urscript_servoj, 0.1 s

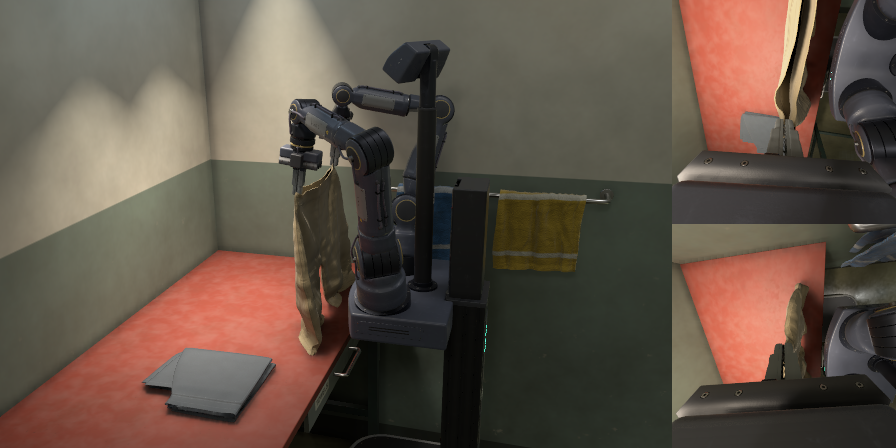R joints -12 -13 9 98 -20 94 -72, 306 -233 1278, 14 0 -99, -99 1 -14, 2. L joints -67 -3 -23 97 -21 94 132, 309 125 1277, 14 0 -99, -99 1 -14, 2. Torso joints 583. Base. Camera -295 1799 1768, 27 -91 -32, -96 -28 -2
servoj([-0.2041, -0.2283, 0.1630, 1.7175, -0.3415, 1.6362, -1.2497]) # right
rq_move(251) # right
servoj([-1.1632, -0.0563, -0.4082, 1.6924, -0.3721, 1.6377, 2.2988]) # left
rq_move(251) # left
set_torso([0.583])
set_base([0.000, 0.000, 0.0000])

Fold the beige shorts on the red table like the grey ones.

servoj([-0.2033, -0.2224, 0.1617, 1.7133, -0.3418, 1.6355, -1.2514]) # right
rq_move(253) # right
servoj([-1.1604, -0.0511, -0.4120, 1.6883, -0.3707, 1.6365, 2.2925]) # left
rq_move(252) # left
set_base([0.028, 0.000, -0.0036])
